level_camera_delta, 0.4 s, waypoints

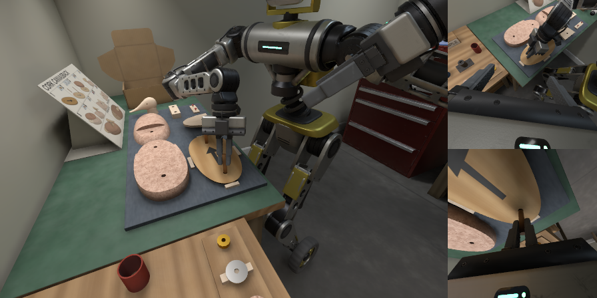R -17 328 457, -5 94 -32, 99 0 -16, 11. L 149 105 331, -67 67 33, 50 8 86, 110. Base. Camera 1197, -3 54 84, 100 6 0

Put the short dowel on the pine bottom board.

R500510500499500500489 L500500500 B500500500
